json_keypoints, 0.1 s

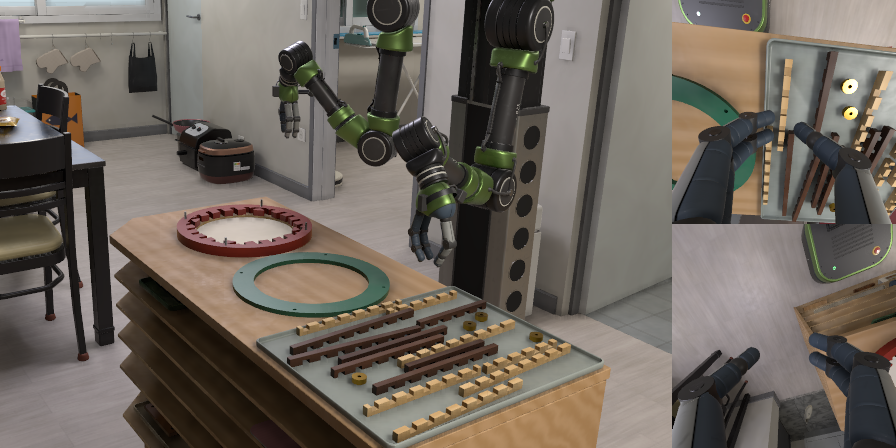R 219 -520 1017, 0 0 -100, 27 96 0, 54, tips 0 -36 145, 12 35 147, -12 35 147. L 445 375 953, 0 0 -100, 1 100 0, 21, tips 0 19 146, 12 -18 147, -12 -18 147. Base. Camera 1503 1486 1527, -56 -76 -32, -81 58 3
{"right": {"points": [219.2, -520.5, 1136.6, 209.3, -555.8, 1016.6, 229.2, -484.7, 1016.7], "thumb": [0.0, -35.7, 145.4], "index": [11.5, 35.3, 146.8], "middle": [-11.5, 35.3, 146.8]}, "left": {"points": [444.1, 374.6, 1072.5, 444.8, 394.9, 952.6, 444.6, 354.4, 952.5], "thumb": [0.0, 19.4, 145.7], "index": [11.5, -18.2, 146.8], "middle": [-11.5, -18.2, 146.8]}, "base": [0.0, 0.0, 0.000]}

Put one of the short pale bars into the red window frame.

{"right": {"points": [219.3, -520.9, 1109.1, 209.4, -556.2, 989.1, 229.3, -485.3, 989.2], "thumb": [0.0, -35.6, 145.1], "index": [11.5, 35.1, 146.1], "middle": [-11.5, 35.1, 146.1]}, "left": {"points": [443.8, 375.0, 1045.1, 444.5, 395.6, 925.1, 444.3, 354.7, 925.0], "thumb": [0.0, 19.7, 145.8], "index": [11.5, -18.6, 146.9], "middle": [-11.5, -18.6, 146.9]}}
